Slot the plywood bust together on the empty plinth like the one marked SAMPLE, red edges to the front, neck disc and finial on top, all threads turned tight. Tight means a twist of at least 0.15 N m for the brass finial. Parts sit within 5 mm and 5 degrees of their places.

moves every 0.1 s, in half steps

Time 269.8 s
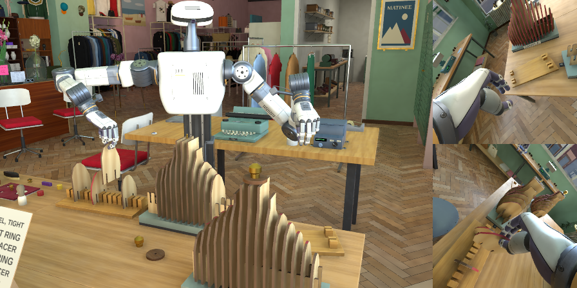C515 R394599605499600500595501468002t516541624i521558625m504557624r490540567l478539560e331544681 L574593581500600500490500600023t515472624i523434626m506434625r490460566l478461560e586599664

R529434477e502500466
R541440477e504500458
R551444479
R562448483
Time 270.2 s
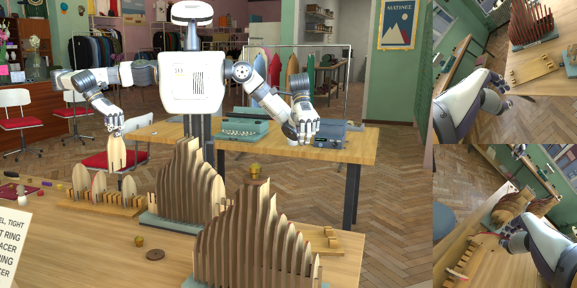C515 R403587601499600500595501468002t516541624i521558625m504557624r490540567l478539560e332545673 L574593581500600500490500600023t515472624i523434626m506434625r490460566l478461560e586599665

R572454485
R584460487500500498500
R592464489
R599466490
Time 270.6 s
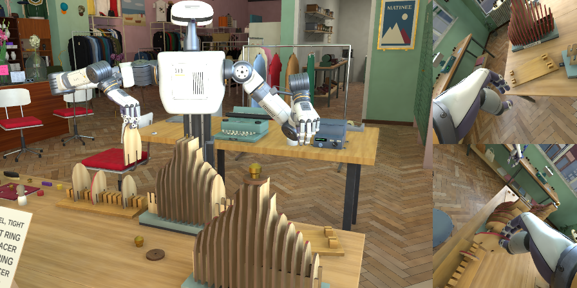C515 R420579598500600500595500468002t516541624i521558625m504557624r490540567l478539560e336547658 L574593581500600500490500600023t515472624i523434626m506434625r490460566l478461560e586599665

R603468491e545498402
R609470492e553492398
R609470492e559490401
R609470492e567490405
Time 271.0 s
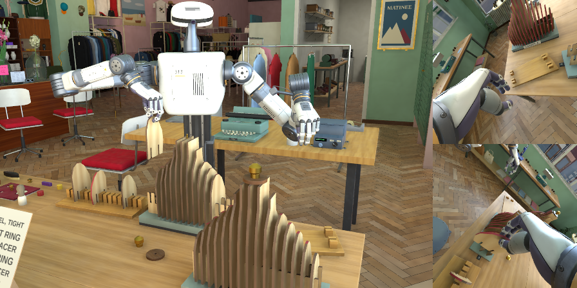C515 R442573596500600500595500468002t516541624i521558625m504557624r490540567l478539560e346546638 L574593581500600500490500600023t515472624i523434626m506434625r490460566l478461560e587600664

R607470491e574482410
R608470489
R610472490
R610474486
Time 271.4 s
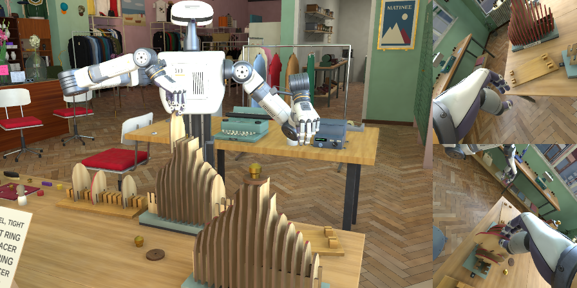C515 R464567595500600500595500468002t516541624i521558625m504557624r490540567l478539560e362542621 L574593581500600500490500600023t515472624i523434626m506434625r490460566l478461560e586599665

R609476484
R608480477500500498500
R608482475e599478451
R605488469e599476459
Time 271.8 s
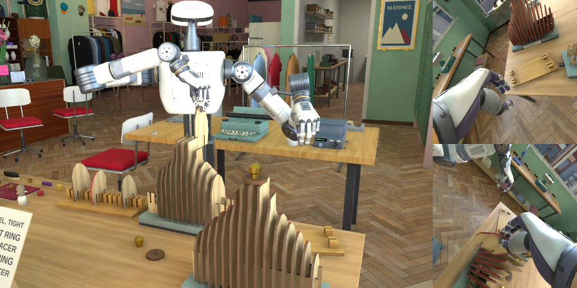C515 R486563590500600501595500468002t516541624i521558625m504557624r490540567l478539560e382538608 L574593581500600500490500600023t515472624i523434626m506434625r490460566l478461560e586599665

R604490464
R599496459500500498500
R594502454
R578512451499500496500
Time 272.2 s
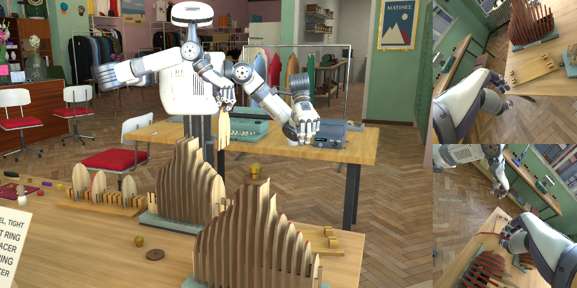C515 R506563582500600502595500468002t516541624i521558625m504557624r490540567l478539560e402536602 L574593581500600500490500600023t515472624i523434626m506434625r490460566l478461560e587600664

R558520452
R538532450
R517542452
R501550453
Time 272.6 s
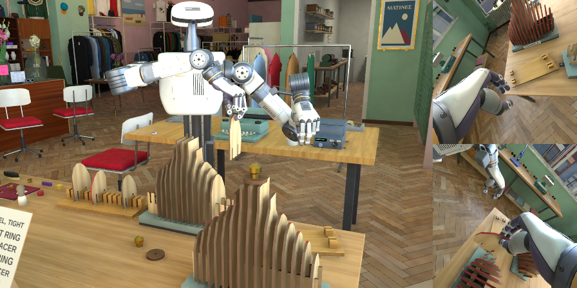C515 R513570572502600501595499468002t516541624i521558625m504557624r490540567l478539560e412539601 L574593581500600500490500600023t515472624i523434626m506434625r490460566l478461560e587600664

R488554455498500498500e494526501
R480556456
R477558457
R477560459
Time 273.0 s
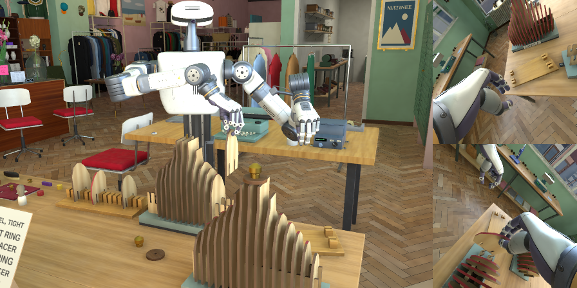C515 R509581563503600501595498468002t516541624i521558625m504557624r490540567l478539560e411545601 L574593581500600500490500600023t515472624i523434626m506434625r490460566l478461560e586600664

R479558459
R479556461498500498500
R478554463
R480546466
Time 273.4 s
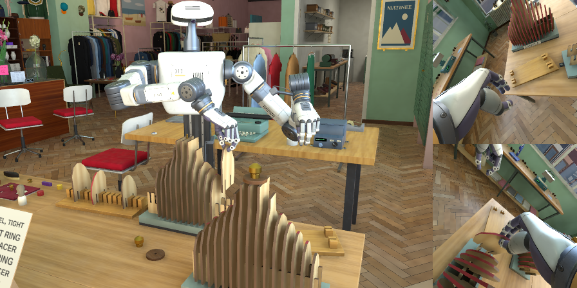C515 R505593556504600501595497468002t516541624i521558625m504557624r490540567l478539560e410552602 L574593581500600500490500600023t515472624i523434626m506434625r490460566l478461560e586600664

R485540471
R490528480
R494518489
R497508493
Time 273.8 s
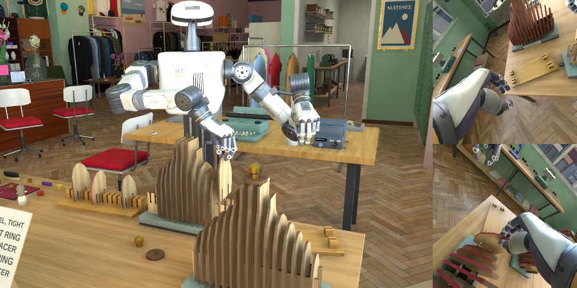C515 R503598552504600500595497468002t516541624i521558625m504557624r490540567l478539560e410556603 L574593581500600500490500600023t515472624i523434626m506434625r490460566l478461560e586600664

hold
hold
hold
hold
hold
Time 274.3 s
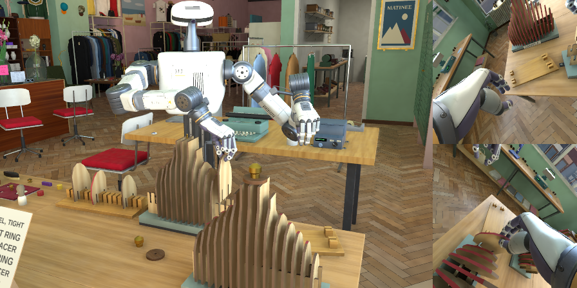C515 R503598552504600500595497468002t516541624i521558625m504557624r490540567l478539560e411556603 L574593581500600500490500600023t515472624i523434626m506434625r490460566l478461560e586600664

R496500501
R491502504
R491510504
R493516503
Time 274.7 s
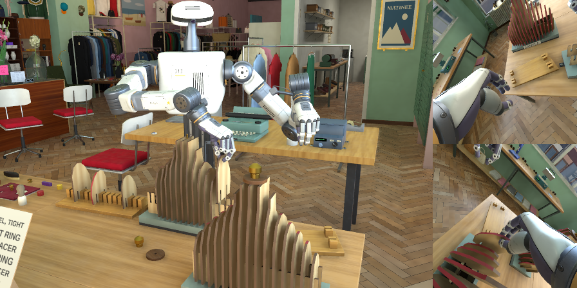C515 R502599552504600500595497468002t516541624i521558625m504557624r490540567l478539560e409557603 L574593581500600500490500600023t515472624i523434626m506434625r490460566l478461560e586600664

R498524502
R500530500
R500536500e502512502
R500540500
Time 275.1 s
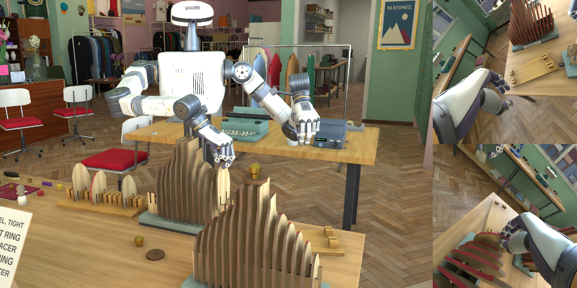C515 R502606552504600500595497468002t516541624i521558625m504557624r490540567l478539560e409560604 L574593581500600500490500600023t515472624i523434626m506434625r490460566l478461560e586600664

R500536500
R502532502
R500524500
R500520500
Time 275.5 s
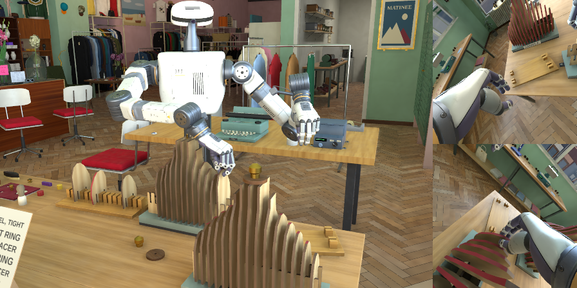C515 R502612552504600500595497468002t516541624i521558625m504557624r490540567l478539560e410563605 L574593581500600500490500600023t515472624i523434626m506434625r490460566l478461560e586599664

R500510500
R500504500
hold
hold
hold
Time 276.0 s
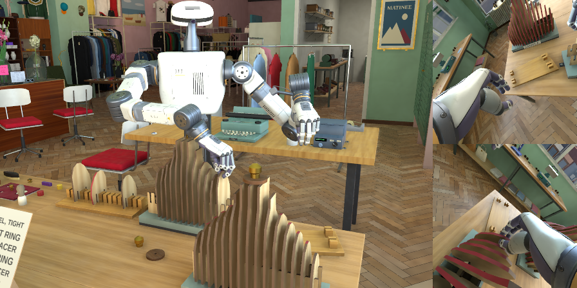C515 R502613552504600500595497468002t516541624i521558625m504557624r490540567l478539560e410564605 L574593581500600500490500600023t515472624i523434626m506434625r490460566l478461560e586600664

R500500500501500504500
R502502498504500511500
R506504499507500520500
R509508498509500528500
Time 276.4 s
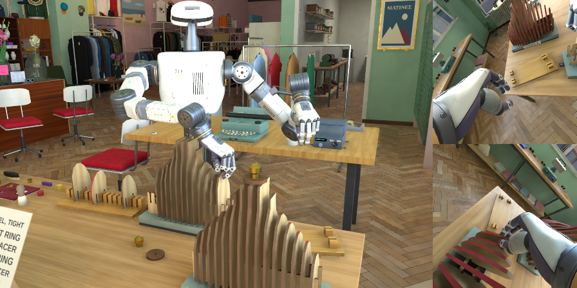C515 R502614552495600504595506468002t516541624i521558625m504557624r490540567l478539560e414562604 L574593581500600500490500600023t515472624i523434626m506434625r490460566l478461560e586599664

R509508498512502533500
R509508496512502535500
R507510497511500530500
R506508499508500524500
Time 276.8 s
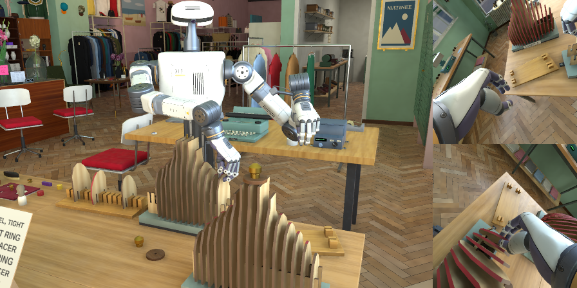C515 R503615552473596512590529469002t515540624i521558625m504556624r490540567l478539560e430556604 L574593581500600500490500600023t515472624i523434626m506434625r490460566l478461560e587599664

R502510500505500515500
R500510500m501497500
R498512500
R500512500t500508497
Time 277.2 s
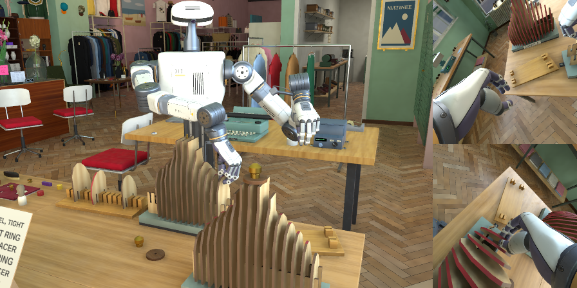C515 R503617552469594513589534469003t516540624i521558625m504557625r490540567l478539560e436556605 L574593581500600500490500600023t515472624i523434626m506434625r490460566l478461560e586599664

R500512500i500497499m500498499
R500512500
R500512500t500509497
R500512500
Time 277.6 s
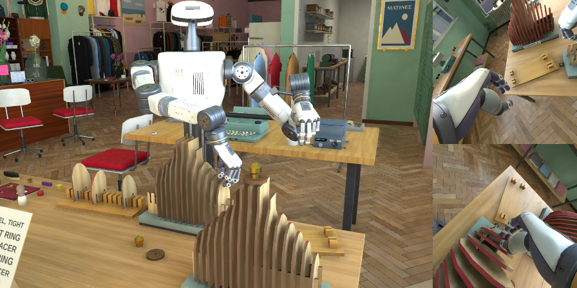C515 R503620552469594513589534469003t516539624i522558625m504557624r490540567l478539560e436557606 L574593581500600500490500600023t515472624i523434626m506434625r490460566l478461560e586599664

R500512500
R498510500
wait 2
R500502500
hold
Rt500507498
R500500500t500502499i500499500m500499500
R502498500t500499500i500501500m500501500
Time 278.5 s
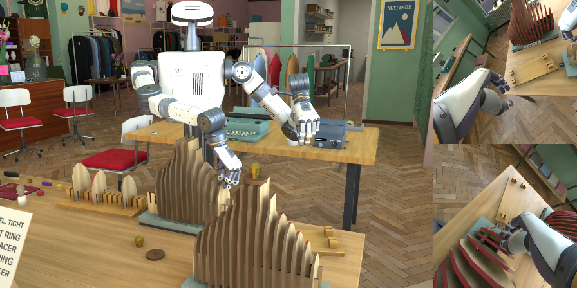C515 R503621552469594513589534469003t516539624i522558625m504556624r490540567l478539560e437558606 L574593581500600500490500600023t515472624i523434626m506434625r490460566l478461560e586600664

R502490498t500497500i500503500m500503500
R502476498
R502460498t500499500
R500448502i500499500m500498500e490468490
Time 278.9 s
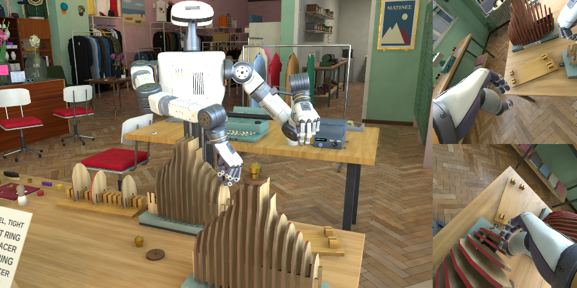C515 R503617552469594513589534469009t515536625i522561625m504559624r490540567l478539560e437556605 L574593581500600500490500600023t515472624i523434626m506434625r490460566l478461560e586600664

R497438506t500498500m501499500
R494430511i501499500m501500501
R487430526t500498500i502500500m501502501
R476432544498500498500m501502501
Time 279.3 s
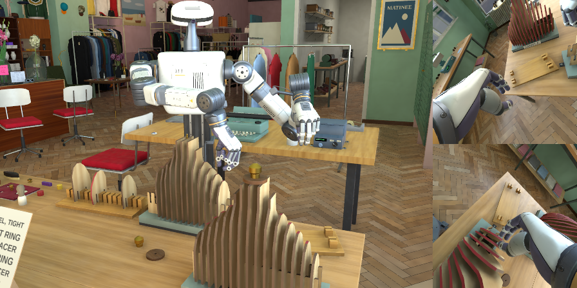C515 R502604554469594513589534469010t515534625i523560625m505559625r490540567l478539560e431549603 L574593581500600500490500600023t515472624i523434626m506434625r490460566l478461560e586599665

R462442564499500496500e403474486
R453448577
R449454586501500496500
R451454591501500496500
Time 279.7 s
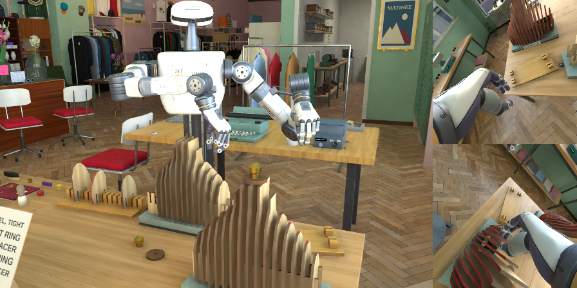C515 R494593568471595511590531469011t515534625i524560625m506560625r490540567l478539560e411544601 L574593581500600500490500600023t515472624i523434626m506434625r490460566l478461560e586599665

R449456590499500496500
R445456585499500496500
R439462578501500496500
R434464569501500496500e421482522
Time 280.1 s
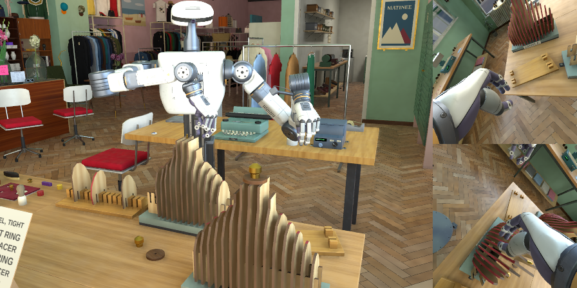C515 R483584586474596509591527468011t515534625i524560625m506560625r490540567l478539560e393542604 L574593581500600500490500600023t515472624i523434626m506434625r490460566l478461560e586599665

R428470558501500496500
R424472549501500494500
R414478537499500494500
R405482529499500494500
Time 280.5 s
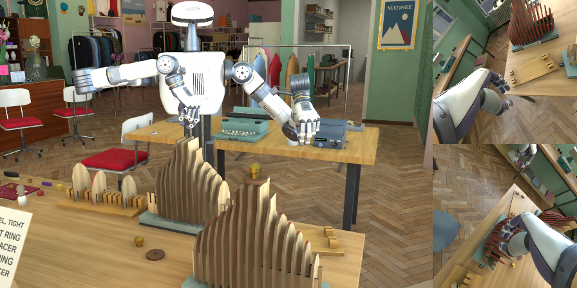C515 R467579596478597508592523468011t515534625i524560625m506560625r490540567l478539560e375540611 L574593581500600500490500600023t515472624i523434626m506434625r490460566l478461560e587600664

R399488518499500496500
R394490511499500496500
R389492506499500494500e403504586
R387492504499498494500
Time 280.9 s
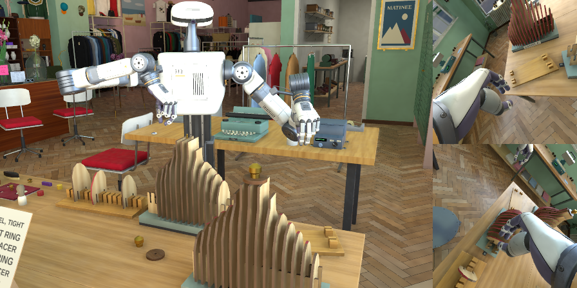C515 R447576599482598507593519468011t515534625i524560625m506560625r490540567l478539560e356542626 L574593581500600500490500600023t515472624i523434626m506434625r490460566l478461560e586600664

R386494503499500494500
R385494505499500494500
R385496505497500495500
R387498506497500495500
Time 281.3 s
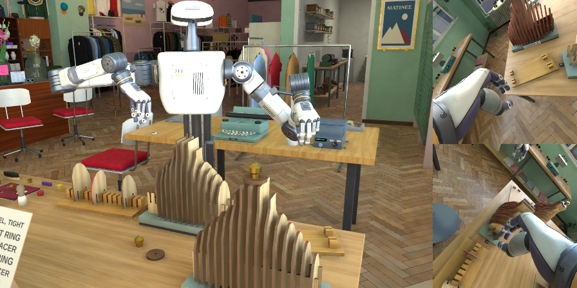C515 R423575600487599505594514468011t515534625i524560625m506560625r490540567l478539560e340543647 L574593581500600500490500600023t515472624i523434626m506434625r490460566l478461560e586599665

R390504510499500496500
R392512514499500494500
R394522521499500496500
R400530526497500495500
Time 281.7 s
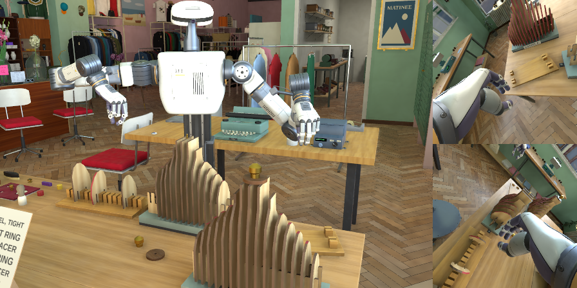C515 R402577602491600503594509468011t515534625i524560625m506560625r490540567l478539560e333543668 L574593581500600500490500600023t515472624i523434626m506434625r490460566l478461560e586599665

R405540531497500495500
R410548536499500496500
R413556541499500496500
R415560543499500496500
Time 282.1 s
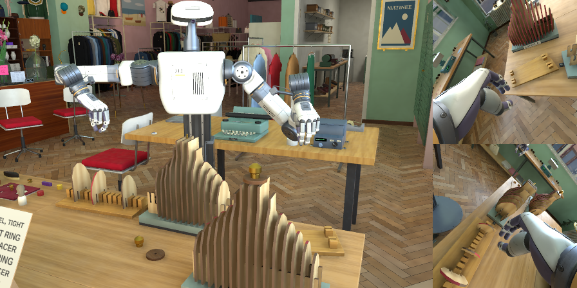C515 R383586609495600502594505467011t515534625i524560625m506560625r490540567l478539560e330539688 L574593581500600500490500600023t515472624i523434626m506434625r490460566l478461560e586599665

R416564545
R420564546498500498500e507482562
R422566547499500496500
R425566543499500496500
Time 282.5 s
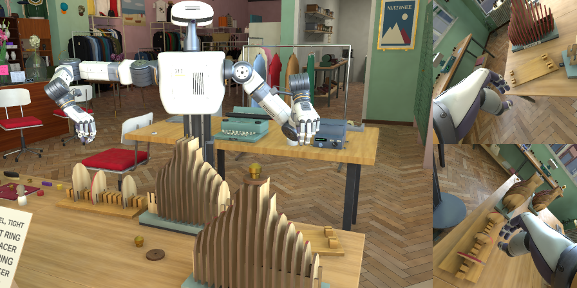C515 R367599619498600501594502467011t515534625i524560625m506560625r490540567l478539560e332535701 L574593581500600500490500600023t515472624i523434626m506434625r490460566l478461560e586600664

R436564537498500498500
R452560528
R472548517
R486534508500498500500
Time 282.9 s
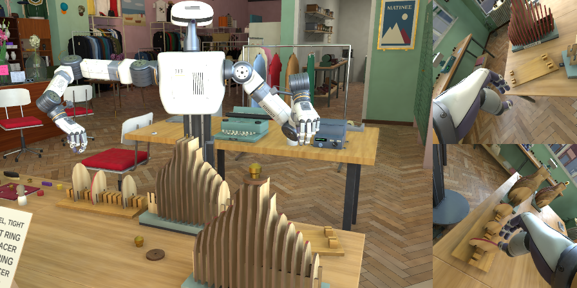C515 R357611625499600500594501467011t515534625i524560625m506560625r490540567l478539560e333533704 L574593581500600500490500600023t515472624i523434626m506434625r490460566l478461560e586600664

R496516501
R500506500500500500500
hold
hold
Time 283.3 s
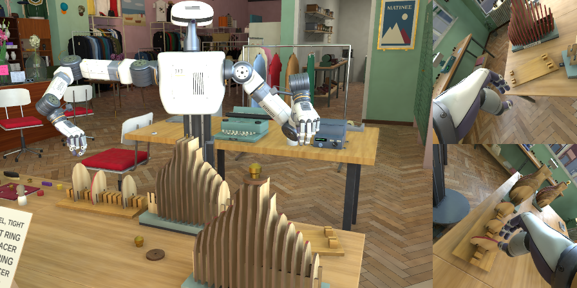C515 R356614625499600500595500467011t515534625i524560625m506560625r490540567l478539560e332533704 L574593581500600500490500600023t515472624i523434626m506434625r490460566l478461560e586600664

hold
R500518498t500496500i500503500m500503500
R500536498500500498500
R500546498
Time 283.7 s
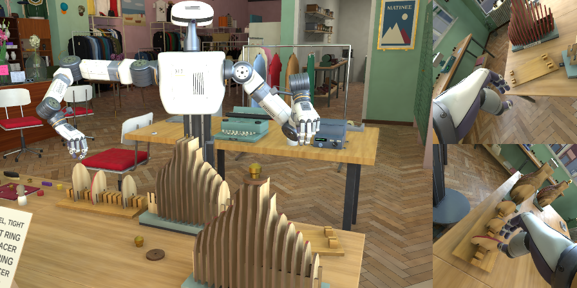C515 R356618625500600500595500467017t515531625i524562625m506562625r490540567l478539560e332534702 L574593581500600500490500600023t515472624i523434626m506434625r490460566l478461560e586600664

R500544500t500499500
R500542500
R500536500
R500522500
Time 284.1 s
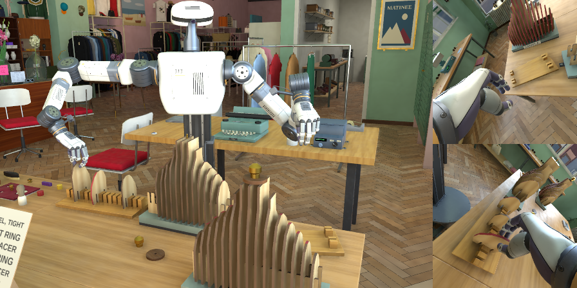C515 R356626625500600500595500467018t515530625i524563625m506563625r490540567l478539560e331536699 L574593581500600500490500600023t515472624i523434626m506434625r490460566l478461560e586600664

hold
R500500500
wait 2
Rt500504500i499498500m499497500
hold
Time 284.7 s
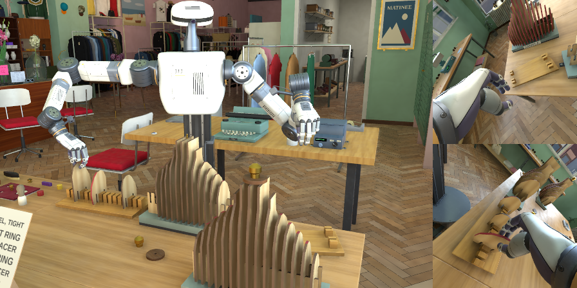C515 R356626625500600500595500467015t515532625i523562625m505561625r490540567l478539560e331536698 L574593581500600500490500600023t515472624i523434626m506434625r490460566l478461560e586600664

Rt500504500i499498500
Rt500505500i499498500m499496499
Rt500505499i499498500
Rt501506499i499498500m499496499
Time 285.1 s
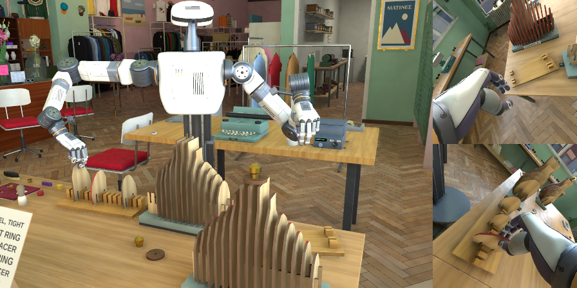C515 R356626625500600500595500467006t515538624i522560625m504557625r490540567l478539560e331536698 L574593581500600500490500600023t515472624i523434626m506434625r490460566l478461560e586600664

Rt501506499i499497500m500496499
Ri500497499m500496498
Rt500507498i500496499m500496498
Rt500508498i500496499
Ri499496499m500496498
Rt500508497
Rt499509497
R500498500
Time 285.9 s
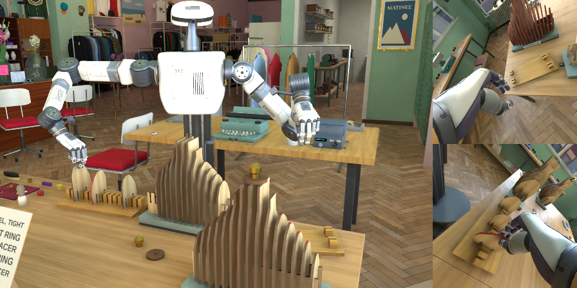C515 R356626625500600500595500468002t515540624i521557625m504556624r490540567l478539560e331536698 L574593581500600500490500600023t515472624i523434626m506434625r490460566l478461560e586600664

R500492500
R500482500
R500468500
R500452500
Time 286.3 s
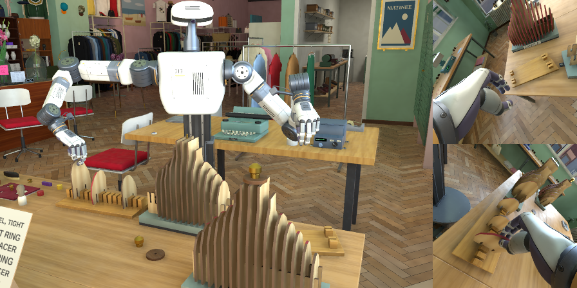C515 R356622625500600500595500468002t515540624i521557625m504556624r490540567l478539560e332535700 L574593581500600500490500600023t515472624i523434626m506434625r490460566l478461560e586600664

R500438498
R503430496
R507426495
R512426490
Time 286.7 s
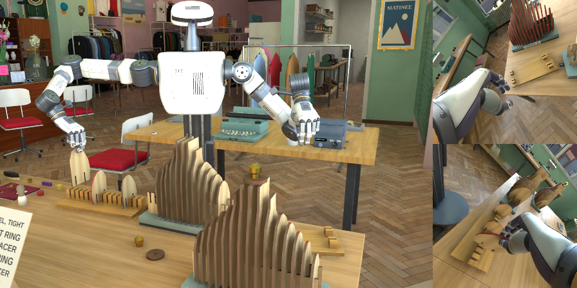C515 R357608624500600500595500467002t515540624i521558625m504556624r490540567l478539560e333533704 L574593581500600500490500600023t515472624i523434626m506434625r490460566l478461560e586600664

R519426487
R530432481
R541438477
R550444471
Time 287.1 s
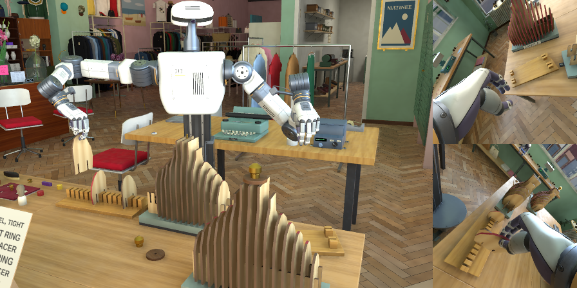C515 R364594620500600500595500468002t515540624i521558625m504556624r490540567l478539560e333532704 L574593581500600500490500600023t515472624i523434626m506434625r490460566l478461560e586600664

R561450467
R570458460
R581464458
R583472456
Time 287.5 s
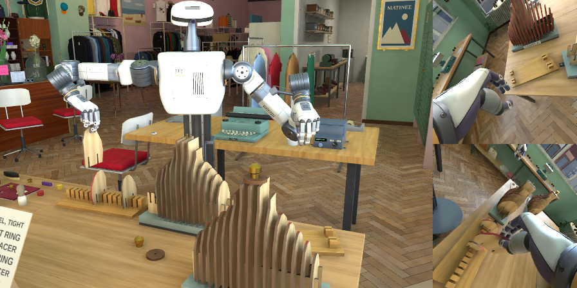C515 R378586612500600500595500467002t515540624i521558625m504556624r490540567l478539560e331536696 L574593581500600500490500600023t515472624i523434626m506434625r490460566l478461560e586599664

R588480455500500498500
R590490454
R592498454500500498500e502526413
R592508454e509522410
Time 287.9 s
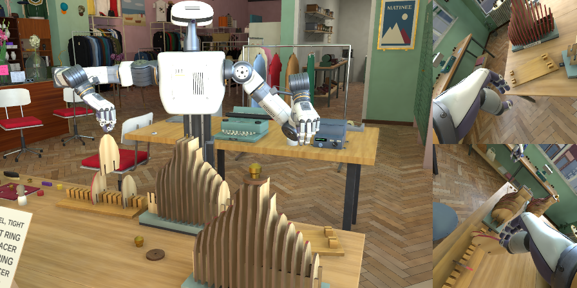C515 R396584603501600501595500468000t514545623i521556625m504554623r490540567l478539560e331542680 L574593581500600500490500600023t515472624i523434626m506434625r490460566l478461560e587599664

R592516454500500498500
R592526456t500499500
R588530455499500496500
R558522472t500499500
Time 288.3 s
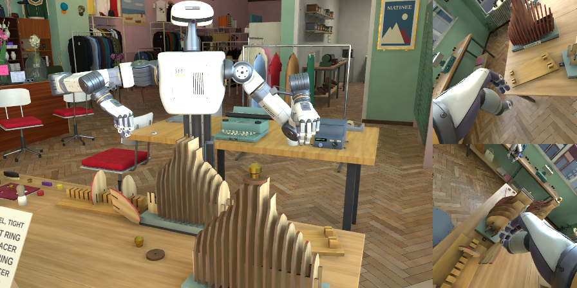C515 R414589594502600501595498468000t514543623i521555625m504553623r490540567l478539560e335547661 L574593581500600500490500600023t515472624i523434626m506434625r490460566l478461560e586599664

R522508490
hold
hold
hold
